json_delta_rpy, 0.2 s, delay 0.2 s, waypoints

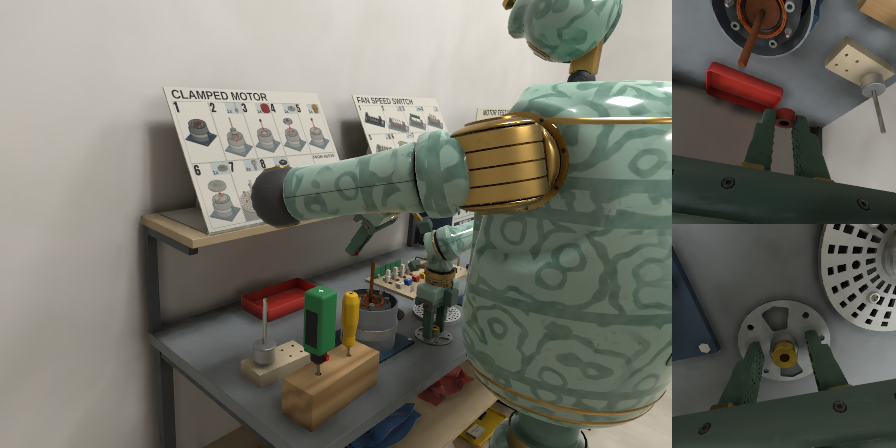R 317 -139 17, -1 0 -100, -1 -100 0, 42. L 412 53 236, 51 12 -85, -22 98 0, 18. Base. Camera -194 779 548, 65 -71 -27, -73 -68 5

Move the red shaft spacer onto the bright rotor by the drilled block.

{"right": {"position": {"x": -0.5, "y": 0.1, "z": 0.7}, "rotation": {"roll": -0.1, "pitch": 0.0, "yaw": -0.6}}, "left": {"position": {"x": 15.9, "y": 78.9, "z": -21.2}, "rotation": {"roll": 0.3, "pitch": 0.1, "yaw": 17.7}, "grip": 0.00}, "base": {"forward": 0.2, "left": -0.1, "turn_left": 0.0}}
